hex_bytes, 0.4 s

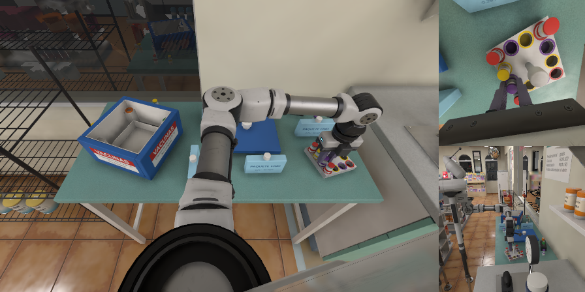R 367 551 377, 0 100 0, 100 0 4, 21. Base. Head -16 52. Camera 599, 0 79 62, 100 0 0

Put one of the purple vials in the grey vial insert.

800800800800800800B8B800800800800800
